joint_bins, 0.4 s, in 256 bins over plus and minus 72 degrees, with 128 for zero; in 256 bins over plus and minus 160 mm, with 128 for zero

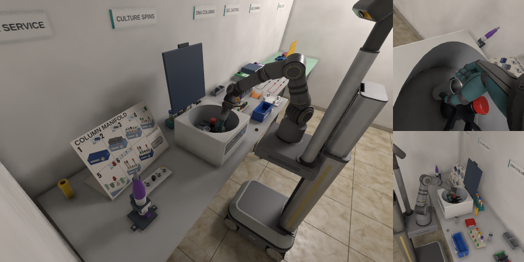R joints -56 22 -45 119 65 59 -122, 380 201 896, 1 0 -100, -6 100 0, 51, tips 12 7 105, 18 70 105, 3 70 106. Torso joints 517. Base. Camera 23 1004 1517, 44 -67 -60, -81 -58 5

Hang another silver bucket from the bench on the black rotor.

126 125 125 127 125 129 131 163 128 128 128 128 128 128 128 128 128 128 128 128 128
